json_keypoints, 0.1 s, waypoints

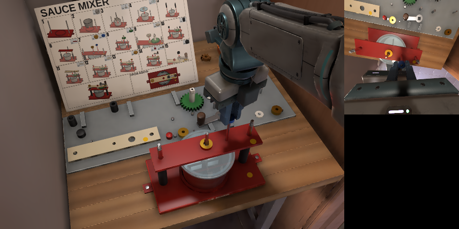R 388 -68 1094, 0 0 -100, 10 -99 0, 18. Camera 60 196 1599, 59 -24 -77, -42 -91 -4
{"arm": {"points": [388.0, -68.4, 1214.3, 385.8, -49.4, 1094.3, 389.8, -87.1, 1094.3]}}

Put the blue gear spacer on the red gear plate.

{"arm": {"points": [387.7, -68.3, 1204.3, 386.2, -53.5, 1084.3, 389.4, -83.0, 1084.3]}}
